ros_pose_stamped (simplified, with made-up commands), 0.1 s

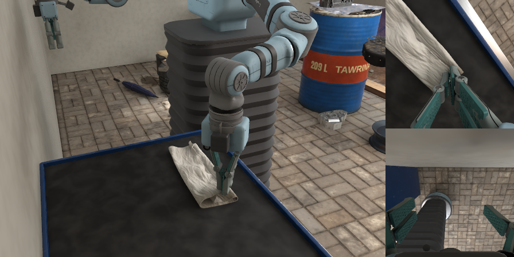R 553 -212 1126, 0 0 -100, 0 -100 0, 120. L 285 597 1002, 0 1 -100, -75 66 1, 1. Camera 563 1139 1456, -32 -82 -47, -93 37 -2
right_pose: {position: {x: 0.5527, y: -0.2117, z: 1.1262}, orientation: {x: 1.000, y: 0.000, z: -0.001, w: 0.000}}
right_gripper: {position: 0.1200}
left_pose: {position: {x: 0.2849, y: 0.5969, z: 1.0021}, orientation: {x: -0.413, y: 0.911, z: 0.003, w: 0.000}}
left_gripper: {position: 0.0013}

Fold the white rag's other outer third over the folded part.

right_pose: {position: {x: 0.5529, y: -0.2117, z: 1.1262}, orientation: {x: 1.000, y: 0.000, z: 0.000, w: 0.000}}
left_pose: {position: {x: 0.2810, y: 0.5974, z: 0.9908}, orientation: {x: -0.410, y: 0.912, z: 0.004, w: 0.000}}
left_gripper: {position: 0.0000}
